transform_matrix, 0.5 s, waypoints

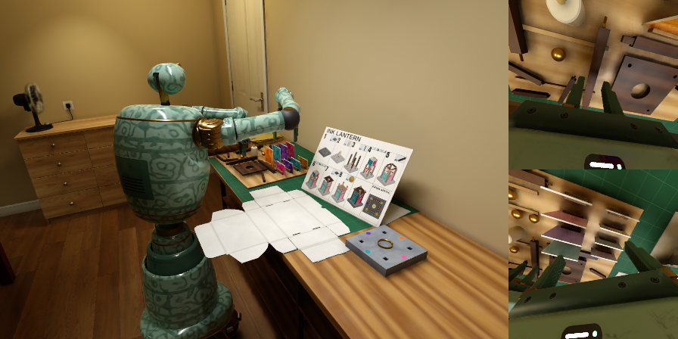R 556 -337 169, -1 0 -100, -10 -100 0, 110. L 520 -95 70, -1 1 -100, -58 -81 0, 32. Base. Camera -880 -988 660, 79 47 -39, 49 -87 -6
right matrix: 0.995 -0.099 -0.011 0.556 -0.099 -0.995 0.002 -0.337 -0.012 -0.001 -1.000 0.169; gripper: 0.110
left matrix: 0.814 -0.581 -0.009 0.520 -0.581 -0.814 0.005 -0.095 -0.010 0.001 -1.000 0.070; gripper: 0.032
base: 0.000 0.000 0.000

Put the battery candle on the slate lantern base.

right matrix: 0.996 -0.090 -0.004 0.557 -0.090 -0.996 -0.004 -0.337 -0.004 0.005 -1.000 0.170
left matrix: 0.818 -0.575 -0.010 0.521 -0.575 -0.818 0.008 -0.097 -0.013 0.000 -1.000 0.066
